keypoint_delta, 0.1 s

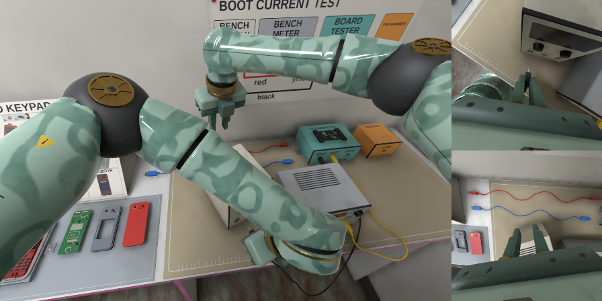R -19 354 437, -7 99 15, 91 0 41, 25. L 71 469 182, -21 91 35, 86 0 51, 11. Base. Head -5 46. Camera 1377, 0 72 70, 100 0 0

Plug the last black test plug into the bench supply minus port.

R500500500 L497507503491501495509501506 B500500500 E499500
